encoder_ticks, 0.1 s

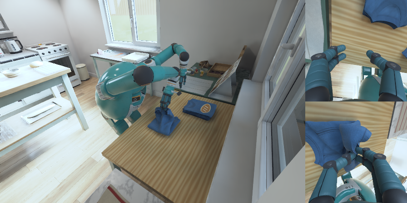R joints 147 35 -97 103 -63 103 2, 400 -57 142, -1 -53 -85, -2 -85 53, 0, tips 0 -9 144, 12 4 146, -12 4 145. L joints 124 107 -77 135 -69 90 -26, 361 306 137, 0 0 -100, 15 -99 0, 50, tips 0 34 145, 12 -33 147, -12 -33 147. Torso joints 347. Base. Camera 760 -693 687, -48 68 -56, 83 55 -5
3720,2441,942,3216,1335,3220,2073,0,0,-9,144,12,4,146,-12,4,145,3456,3267,1167,3580,1268,3075,1756,50,0,34,145,12,-33,147,-12,-33,147,347,0,0,2048

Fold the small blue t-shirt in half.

3707,2390,934,3179,1329,3222,2082,0,0,20,125,12,-20,131,-12,-20,131,3456,3268,1166,3580,1268,3075,1755,50,0,34,145,12,-33,147,-12,-33,146,347,0,0,2048
